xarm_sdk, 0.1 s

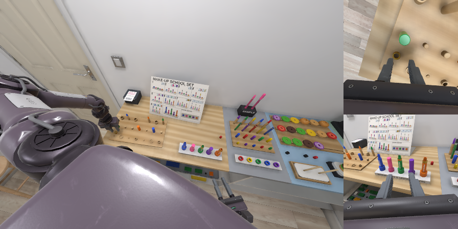R 302 -102 143, 71 67 -22, 69 -73 0, 33. L 227 602 54, 0 -1 -100, 68 -73 1, 32. Base. Head 34 53. Camera 114 44 769, 50 33 -80, 55 -83 0
right.set_servo_cartesian([302.1, -101.9, 143.1, -179.6, -77.1, 43.1])
right.set_gripper_position(259)
left.set_servo_cartesian([226.9, 601.5, 53.8, 179.5, 0.6, 42.9])
left.set_gripper_position(250)
base.move(0.0, 0.0, 0.0)
head.move(33.6, 52.8)

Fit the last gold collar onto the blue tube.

right.set_servo_cartesian([302.2, -102.4, 143.0, -179.6, -77.1, 43.0])
left.set_servo_cartesian([222.9, 613.5, 44.6, 179.6, 0.4, 42.9])
